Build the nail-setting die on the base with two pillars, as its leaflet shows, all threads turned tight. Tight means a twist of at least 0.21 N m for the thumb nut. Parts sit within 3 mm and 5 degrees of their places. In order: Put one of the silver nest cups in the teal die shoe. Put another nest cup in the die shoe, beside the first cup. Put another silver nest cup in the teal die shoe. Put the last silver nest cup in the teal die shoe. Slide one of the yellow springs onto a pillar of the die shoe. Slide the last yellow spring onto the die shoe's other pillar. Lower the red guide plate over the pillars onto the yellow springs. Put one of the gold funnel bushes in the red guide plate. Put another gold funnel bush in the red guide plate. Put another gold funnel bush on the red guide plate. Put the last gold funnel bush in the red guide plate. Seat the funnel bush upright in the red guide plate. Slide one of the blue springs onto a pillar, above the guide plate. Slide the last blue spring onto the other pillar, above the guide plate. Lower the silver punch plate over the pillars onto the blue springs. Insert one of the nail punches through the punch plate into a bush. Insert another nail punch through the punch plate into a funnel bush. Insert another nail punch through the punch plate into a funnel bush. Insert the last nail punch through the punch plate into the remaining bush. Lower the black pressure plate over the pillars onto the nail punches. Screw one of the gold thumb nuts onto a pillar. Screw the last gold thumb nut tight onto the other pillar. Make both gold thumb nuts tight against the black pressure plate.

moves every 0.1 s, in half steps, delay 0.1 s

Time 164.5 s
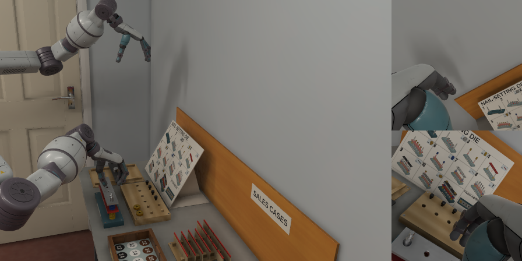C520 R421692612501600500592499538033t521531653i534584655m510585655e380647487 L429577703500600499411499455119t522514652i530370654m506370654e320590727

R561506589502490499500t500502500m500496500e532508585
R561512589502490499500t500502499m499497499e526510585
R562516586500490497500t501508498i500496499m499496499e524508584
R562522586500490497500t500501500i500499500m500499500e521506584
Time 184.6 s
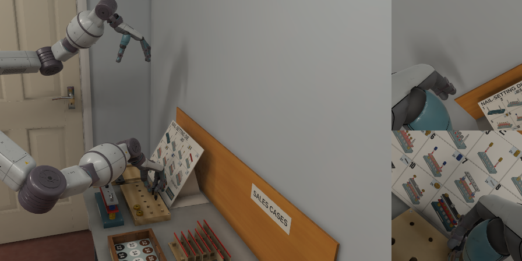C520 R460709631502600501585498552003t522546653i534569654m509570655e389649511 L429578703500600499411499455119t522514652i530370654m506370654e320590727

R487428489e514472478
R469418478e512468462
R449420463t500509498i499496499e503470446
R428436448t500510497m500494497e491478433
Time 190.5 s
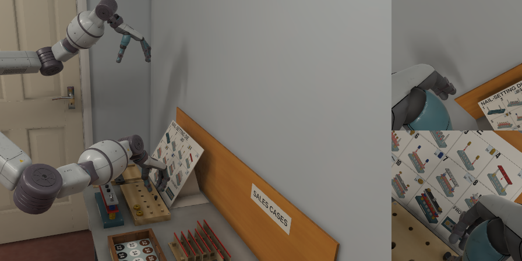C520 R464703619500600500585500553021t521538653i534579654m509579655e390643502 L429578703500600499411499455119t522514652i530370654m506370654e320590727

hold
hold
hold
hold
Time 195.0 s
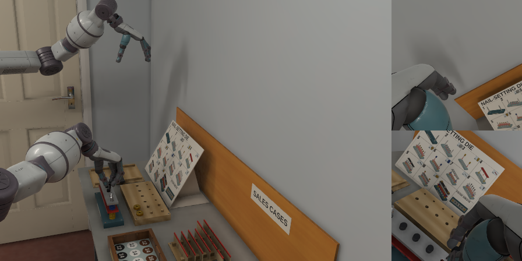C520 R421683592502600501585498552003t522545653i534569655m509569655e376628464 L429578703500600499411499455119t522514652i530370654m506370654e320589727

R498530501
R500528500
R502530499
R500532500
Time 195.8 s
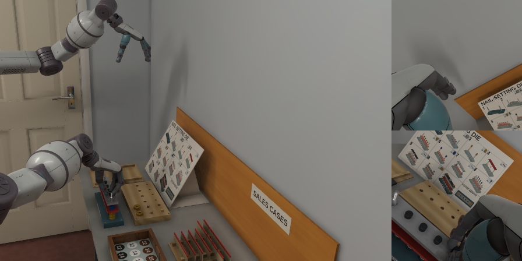C520 R421694592501600500585499553003t522545653i534569655m509569655e374632464 L429578703500600499411499455119t522514652i530370654m506370654e320589727

hold
hold
Rt499506498i499497499m500496498
Rt500502500i500499500m500499500
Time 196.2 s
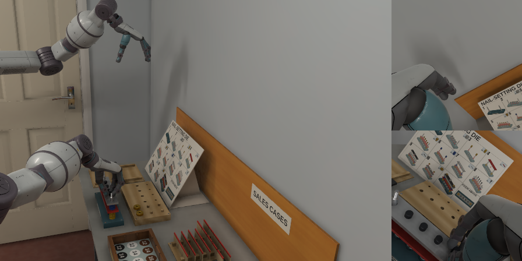C520 R421694592502600501585498553003t522545653i534569655m509569655e374631464 L429578703500600499411499455119t522514652i530370654m506370654e320590727

Rt500499500i500501500m500501500
hold
Rt500499500i500501500m500501500
Ri500501500m500501500
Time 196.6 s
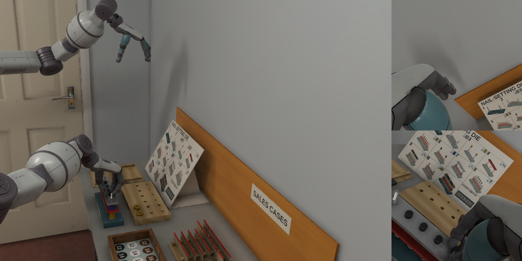C520 R421694592502600501585498553007t522543654i534570655m509570655e374631464 L429578703500600499411499455119t522514652i530370654m506370654e320590727

Rt500497500i500503500m500503500
Rt500493499i500508499m500509499
Rt500494499
Rt500498500i500505500m500505500
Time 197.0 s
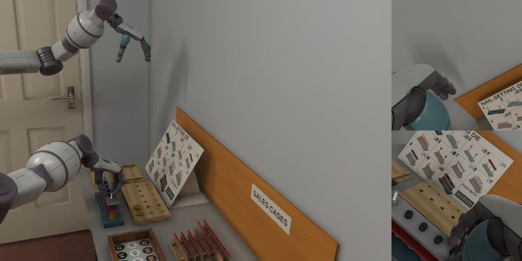C520 R421694592502600501585498553017t522538653i534575654m509576655e374631464 L429578703500600499411499455119t522514652i530370654m506370654e320590727

Rm500501500
Rm500499500
R500498500t500499500i500502500m500501500
R500486500t500495500i500505500m500505500
R500474503t500491500i500508500m500509500
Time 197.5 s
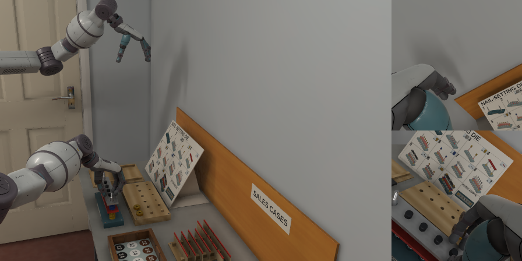C520 R421694592502600501585498553022t522537653i534579655m509579655e374631464 L429578703500600499411499455119t522514652i530370654m506370654e320590727

R498460518500502500500t500489500i500510500m500511500
R495456541t500489500i500511500m500511500
R488460573498502501500t500490500i500510500m500509500
R486470597498504501500t500494500
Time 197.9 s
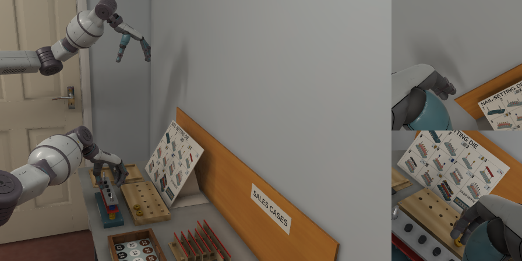C520 R421686597502600501585498552047t522525654i534592655m509592655e376632467 L429577703500600499411499455119t522514652i530370654m506370654e320589727

R483482613500506500500e540558614
R482490616500506500500e538554621
R482496616499506498500e530552624
R481502614500506500500e521548625
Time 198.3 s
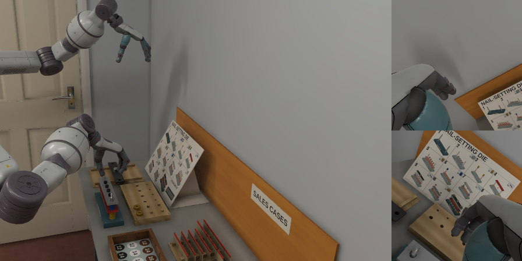C520 R418683619501600501587499549055t521520653i534596655m509596655e384642488 L429578703500600499411499455119t522514652i530370654m506370654e320590727

R482506616502506499500e516542624
R481512614502506499500e510538623
R481518614499506498500e504534623
R483520613499506498500e500528620
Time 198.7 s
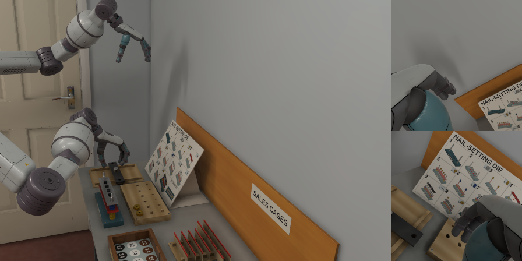C520 R414685642501600501589499545055t521520653i534596655m509596655e388651513 L429578703500600499411499455119t522514652i530370654m506370654e320590727

R485522612502506499500e494524618
R483530610502506499500e487522613
R484538608502506499500e482520609
R484544605500506497500e479516604
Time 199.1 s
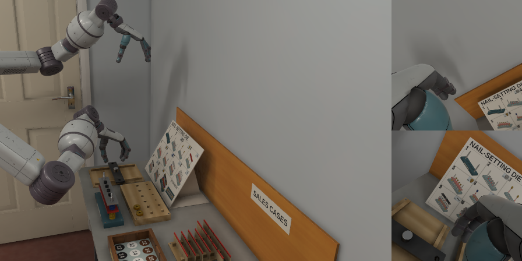C520 R411690665501600500591499541055t521520653i534596655m509596655e387656537 L429578703500600499411499455119t522514652i530370654m506370654e320590727

R485556595502506499500e473518593
R487562585502504499500e471516580
R493564562502502499500e473516554
R495560538502502499500e477516534
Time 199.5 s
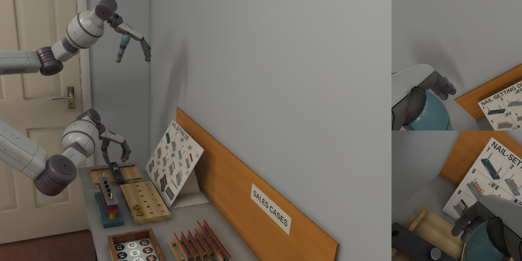C520 R408701684501600500593499538055t521520653i534596655m509596655e382659556 L429578703500600499411499455119t522514652i530370654m506370654e320590727

R497548517
R499532506
R500514500502500499500
hold
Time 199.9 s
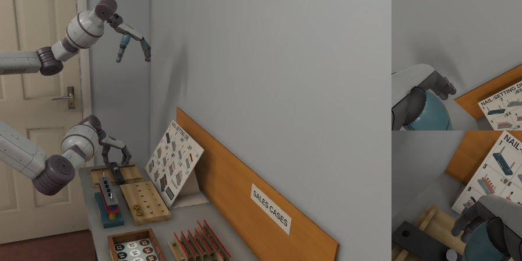C520 R408709687502600500593498537055t521520653i534596655m509596655e379662561 L429577703500600499411499455119t522514652i530370654m506370654e320590727

hold
hold
R502512499
R502526499
R500538500
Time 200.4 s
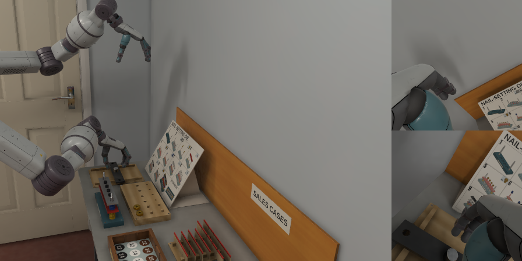C520 R408710687502600500593498537055t521520653i534596655m509596655e378662561 L429578703500600499411499455119t522514652i530370654m506370654e320590727

R501538502t500504500i500498500m500498500
R500530500t500507500i500495500m500495500
R500522500t500507500m500495500
R500512500t500505500i500495500m500495500
